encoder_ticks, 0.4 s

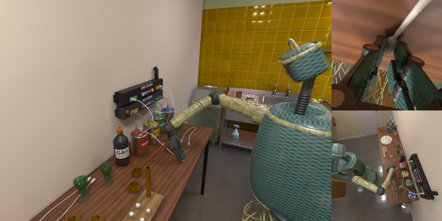R joints 95 36 68 100 -62 -85 -120, 635 -108 36, -50 3 -86, -6 -100 0, 16. Torso joints 684. Base. Camera 256 916 804, 42 -84 -35, -89 -45 1
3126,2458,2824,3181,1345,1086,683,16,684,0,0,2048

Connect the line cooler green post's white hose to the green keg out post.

3138,2461,2825,3186,1354,1079,685,0,685,0,0,2048
